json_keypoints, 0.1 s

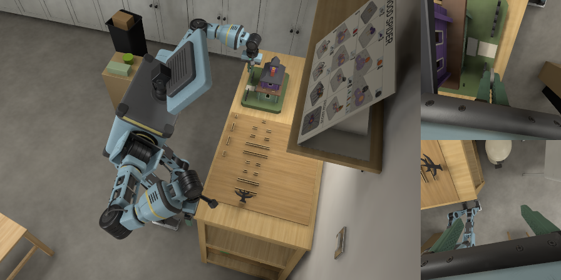R 357 -430 384, 1 1 -100, 0 -100 -1, 110. L 396 574 152, 0 -1 -100, -100 3 0, 5. Base. Camera 562 -924 1634, -15 54 -83, 97 25 -1
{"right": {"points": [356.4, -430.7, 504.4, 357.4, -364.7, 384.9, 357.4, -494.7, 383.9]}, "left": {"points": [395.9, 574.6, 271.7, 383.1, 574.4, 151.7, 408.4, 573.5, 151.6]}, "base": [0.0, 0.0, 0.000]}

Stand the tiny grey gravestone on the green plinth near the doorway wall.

{"right": {"points": [356.8, -430.6, 504.3, 357.6, -364.7, 384.8, 357.7, -494.7, 383.8]}, "left": {"points": [417.2, 620.5, 282.7, 407.2, 620.9, 162.7, 427.2, 620.2, 162.7]}, "base": [0.0, -0.1, 0.000]}
